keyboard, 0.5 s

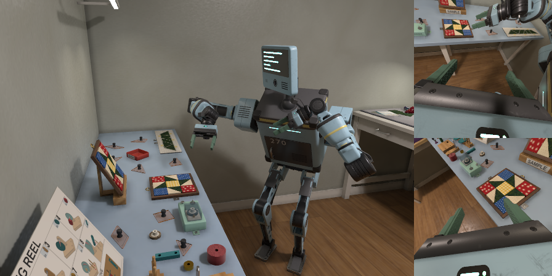R -23 484 1340, -19 56 -80, -97 1 24, 90. L 326 389 1329, -82 54 19, 20 -3 98, 110. Base. Camera 637, 0 31 95, 100 0 0

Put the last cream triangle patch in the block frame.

esc
